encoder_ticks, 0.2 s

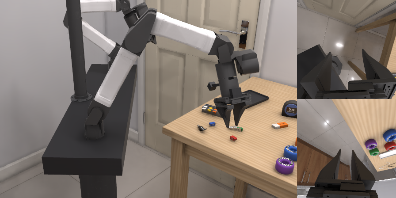R joints -1 28 80 57 112 74, 505 -332 128, 22 -37 -90, 96 24 14, 27. L joints -5 -52 140 67 100 -115, 226 382 186, 41 20 -89, 88 -34 33, 75. Camera 261 -1285 649, -2 91 -42, 100 2 0
2035,2369,2962,2699,3317,2887,27,1993,1453,3644,2805,3181,740,75

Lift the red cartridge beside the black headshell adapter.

2096,2428,2927,2685,3348,2864,27,1993,1453,3644,2805,3181,740,75
